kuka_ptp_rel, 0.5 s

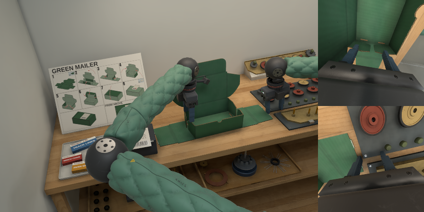R joints 95 46 -92 106 91 -96 67, 760 -221 16, -1 -10 -99, -14 -99 10, 53. L joints 100 39 -93 95 98 -93 -45, 828 170 81, 0 1 -100, -99 17 0, 70. Torso joints 459. Base. Camera -68 590 777, 80 -26 -55, -37 -92 -10

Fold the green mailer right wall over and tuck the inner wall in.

R: PTP_REL {A1 -0.01, A2 -0.27, A3 0.85, A4 -0.22, A5 0.77, A6 0.38, A7 0.04}
R: GRIP(54.3)
L: PTP_REL {A1 -0.02, A2 0.01, A3 0.00, A4 -0.04, A5 0.00, A6 0.01, A7 -0.05}
L: GRIP(71.3)
SET_base({forward 0.0, left -0.1, turn_left -0.04})
